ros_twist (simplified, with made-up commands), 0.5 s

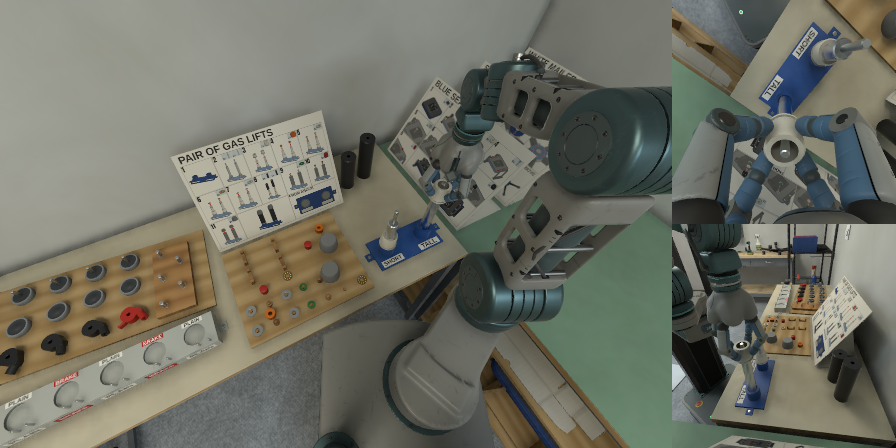R 490 -95 227, 0 -1 -100, 94 35 0, 40, tips 0 -29 157, 30 0 157, 0 30 157, -28 0 157. Base. Head 1 57. Camera 10 164 788, 55 1 -84, 2 -100 0

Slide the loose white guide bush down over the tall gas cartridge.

twist: {linear: {x: -0.001, y: -0.001, z: -0.084}, angular: {x: 0.16, y: -0.08, z: 0.00}}
gripper: {position: 0.025}
thumb: {thumb_x: 0.000, thumb_y: 0.000, thumb_z: 0.000}
index: {index_x: 0.001, index_y: -0.002, index_z: 0.001}
middle: {middle_x: 0.000, middle_y: -0.003, middle_z: -0.001}
ring: {ring_x: 0.000, ring_y: -0.002, ring_z: 0.000}
cmd_vel: {linear: {x: 0.000, y: 0.000}, angular: {z: 0.000}}
head: {pan: 0.00, tilt: 0.00}
